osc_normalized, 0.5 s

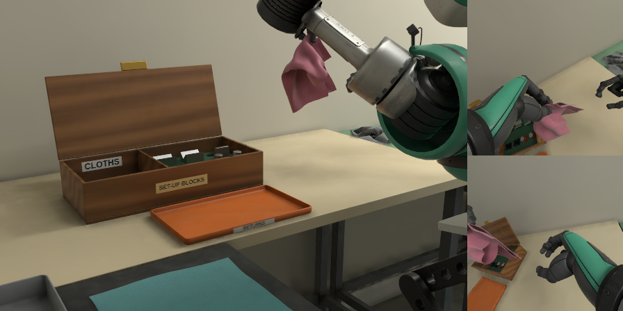R 543 -99 218, -1 89 -45, 100 1 0, 28, tips 15 26 125, 24 68 126, 6 68 125, -10 40 66, -21 39 60. L 556 60 361, 0 -19 -98, -100 0 0, 0, tips 14 -35 126, 23 -49 125, 5 -51 127, -10 -43 56, -22 -41 51. Base. Camera -514 946 434, 82 -50 -27, -52 -85 -1

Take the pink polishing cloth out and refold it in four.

[-0.008, 0.222, 0.080, 0.214, -0.002, -0.013, 0.42, 0.000, 0.000, 0.000, 0.000, 0.000, 0.000, 0.000, 0.000, 0.000, 0.000, 0.000, 0.000, 0.000, 0.000, 0.000, 0.000, 0.000, 0.000, 0.000, 0.000, 0.000, 1.00, 0.000, 0.000, 0.000, 0.000, 0.000, 0.000, 0.000, 0.000, 0.000, 0.000, 0.000, 0.000, 0.000, 0.000, 0.000, 0.000, 0.000, 0.000]
